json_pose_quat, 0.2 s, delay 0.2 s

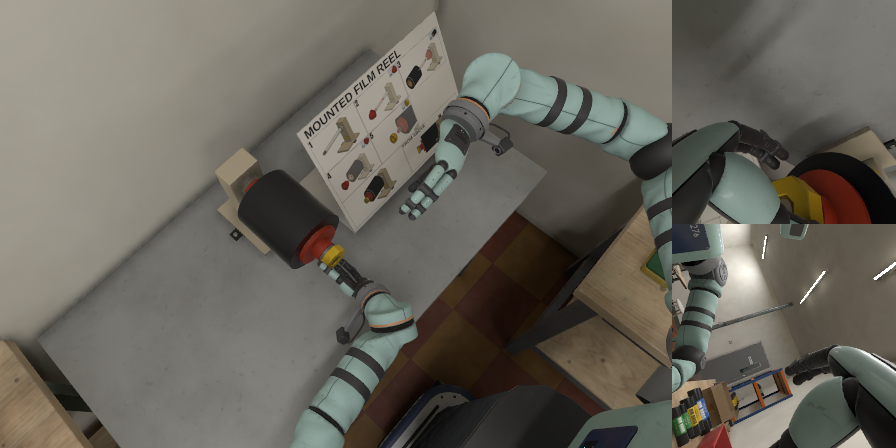R 452 -146 448, 15 79 -60, -39 60 70, 81, tips 13 -13 102, 18 91 103, 3 92 104. L 554 -66 131, 100 0 0, 1 39 92, 70, tips 19 4 104, 18 -78 105, 4 -79 106. Base. Camera 307 123 1053, 30 -26 -92, -72 -69 -4
{"right": {"position": [0.452, -0.146, 0.448], "rotation": [0.155, -0.144, 0.882, 0.422], "gripper": 0.081, "thumb": [0.013, -0.013, 0.102], "index": [0.018, 0.091, 0.103], "middle": [0.003, 0.092, 0.104]}, "left": {"position": [0.554, -0.066, 0.131], "rotation": [0.589, 0.392, 0.590, 0.388], "gripper": 0.070, "thumb": [0.019, 0.004, 0.104], "index": [0.018, -0.078, 0.105], "middle": [0.004, -0.079, 0.106]}, "base": [0.000, 0.000, 0.000]}

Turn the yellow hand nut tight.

{"right": {"position": [0.453, -0.146, 0.447], "rotation": [0.155, -0.144, 0.882, 0.421], "thumb": [0.013, -0.012, 0.103], "index": [0.018, 0.092, 0.103]}, "left": {"position": [0.555, -0.072, 0.150], "rotation": [0.598, 0.379, 0.598, 0.376], "gripper": 0.067, "thumb": [0.013, 0.000, 0.105], "index": [0.018, -0.079, 0.105]}}
